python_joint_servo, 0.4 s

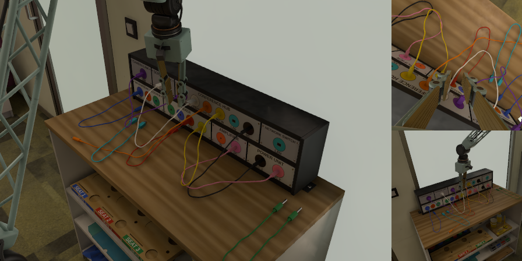R joints 68 26 100 0 46 -2, 318 -722 199, 4 -12 -99, 91 41 -1, 31. Torso joints 49. Base. Camera -547 -4 817, 61 -57 -56, -69 -73 0
arm.servo_j([1.189, 0.461, 1.748, -0.008, 0.803, -0.031])
arm.gripper.move(0.031)
torso.move(0.049)
base.move(0.000, 0.000, 0.000)

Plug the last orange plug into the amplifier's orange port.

arm.servo_j([1.107, 0.449, 1.818, 0.046, 0.756, -0.283])
